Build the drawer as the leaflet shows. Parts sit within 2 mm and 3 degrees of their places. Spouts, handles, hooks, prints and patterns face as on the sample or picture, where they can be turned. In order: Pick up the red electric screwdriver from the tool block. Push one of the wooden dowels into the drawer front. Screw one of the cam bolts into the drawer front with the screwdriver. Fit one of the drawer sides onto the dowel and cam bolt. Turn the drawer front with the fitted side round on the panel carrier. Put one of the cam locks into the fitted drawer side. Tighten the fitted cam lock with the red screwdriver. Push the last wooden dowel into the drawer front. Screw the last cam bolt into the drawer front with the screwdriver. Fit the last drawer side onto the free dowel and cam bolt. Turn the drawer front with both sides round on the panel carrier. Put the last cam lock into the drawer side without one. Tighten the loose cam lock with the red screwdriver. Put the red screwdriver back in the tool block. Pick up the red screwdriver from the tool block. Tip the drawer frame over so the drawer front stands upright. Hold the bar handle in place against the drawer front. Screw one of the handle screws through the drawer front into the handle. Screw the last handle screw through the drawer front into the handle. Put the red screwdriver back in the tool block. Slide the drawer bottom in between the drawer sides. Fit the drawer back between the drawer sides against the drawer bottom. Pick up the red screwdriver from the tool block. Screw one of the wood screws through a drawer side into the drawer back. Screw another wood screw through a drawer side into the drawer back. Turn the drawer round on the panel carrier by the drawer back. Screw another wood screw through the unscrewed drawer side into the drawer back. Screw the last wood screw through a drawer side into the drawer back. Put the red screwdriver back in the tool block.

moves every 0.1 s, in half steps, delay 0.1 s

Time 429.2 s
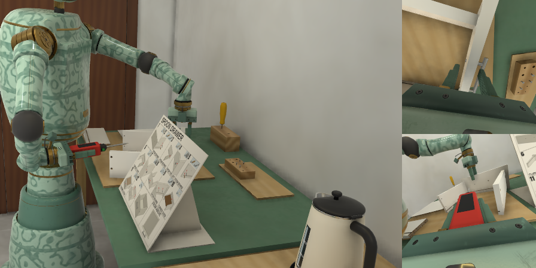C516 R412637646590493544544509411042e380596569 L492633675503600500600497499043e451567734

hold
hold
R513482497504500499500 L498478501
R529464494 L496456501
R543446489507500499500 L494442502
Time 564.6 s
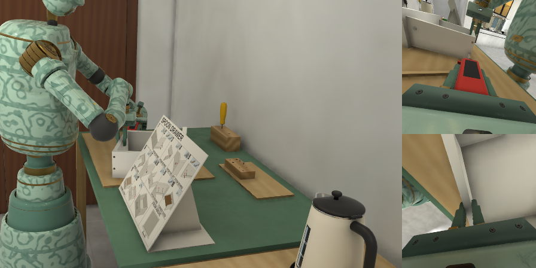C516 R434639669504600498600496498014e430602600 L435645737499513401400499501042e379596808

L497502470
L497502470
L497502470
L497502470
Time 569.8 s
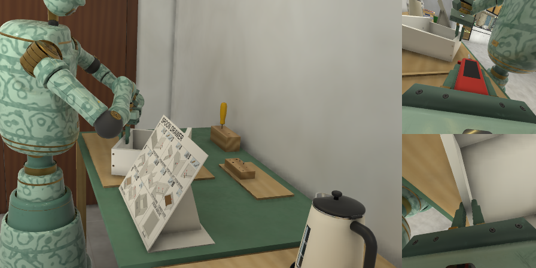C516 R436639675503600499599497485014e433601605 L424633747490515402401495509042e372585816

R517490544503538494500e511498542
R519492544503538494500e509500543
R521492547501538494500e513492544
R523492547501538494500e513488544
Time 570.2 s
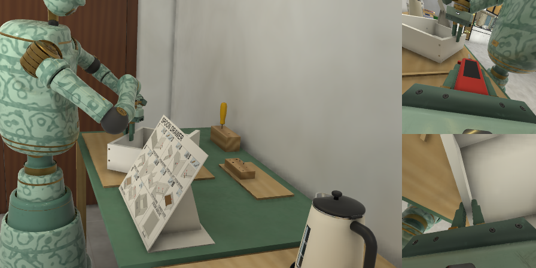C516 R439638684502600499592498461014e436600614 L424633747490515402401495509042e372585816

R525492545501538494500e511488542
R528492541501538494500e510488539
R528492539501538494500e510488539
R530492538501538494500e508486537
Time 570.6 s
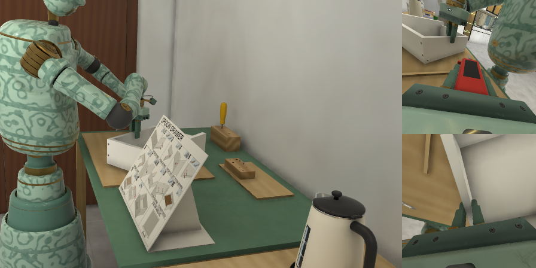C516 R445638693501600498579498439014e438598624 L424633747490515402401495509042e372585816

R532492536501538494500e508486537
R534492534501538494500e506486535
R535492530499538494500e504486535
R535492528499538494500e504484533
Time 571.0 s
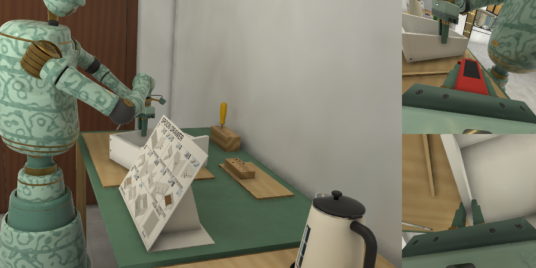C516 R452637702500600499558499419014e439595634 L424633747490515402401495509042e372585816

R536492524499540494500e505484531
R538492522499538494500e503482530
R540492519499538494500e503482528
R538492516499538494500e503482528
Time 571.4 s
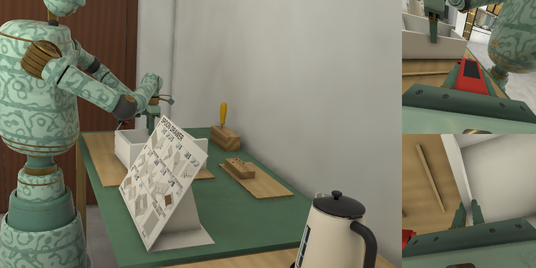C516 R459637707500600499538499408014e439593638 L424633747490515402401495509042e372585816

R539494512497538494500e503482527
R539492510499538494500e503482525
R540492506498538496500e503482523
R538490504498538496500e503480523
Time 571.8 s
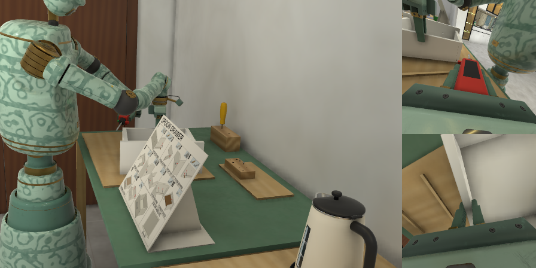C516 R468637710500600499511499401014e439590645 L424633747490515402401495509042e372585816

R538492500496538496500e504480521
R539492496496538496500e504480519
R537494492496536496500e502480516
R535492492496536496500e502480516
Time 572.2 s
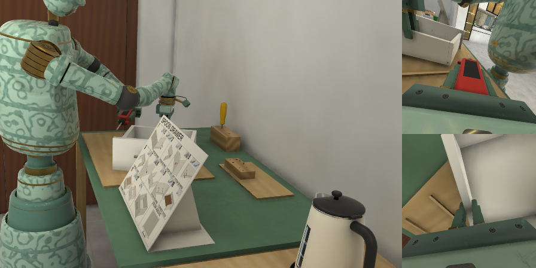C516 R477637710500600500484500401014e440586648 L424633747490515402401495509042e372585816

R534492488496536498500e503482512
R532492484496538498500e505484511
R532492482496536498500e503484508
R529494479496536498500e503484508
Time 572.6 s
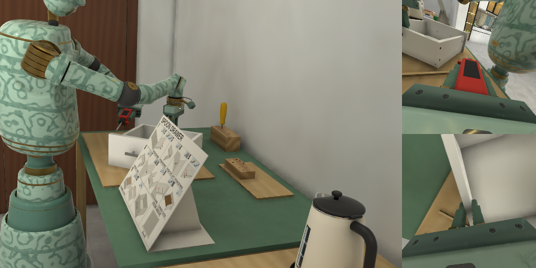C516 R483637708500600500462500407014e441584649 L424633747490515402401495509042e372585816

R527494477496534498500e504484502
R525492473496534498500e508488499
R524494468496536500500e507490495
R522494468496536500500e507492493
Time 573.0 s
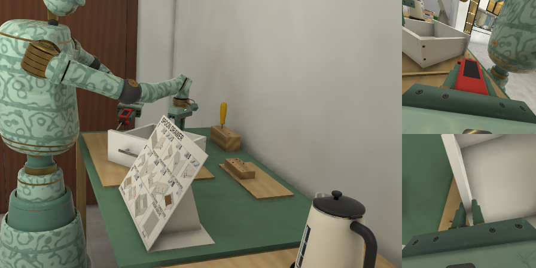C516 R489637704500600500440500420014e441582649 L424633747490515402401495509042e372585816

R518494466496536500500e507494489
R516494464496534500500e506496483
R514492461498534500500e506498479
R511494459498534500500e509502475
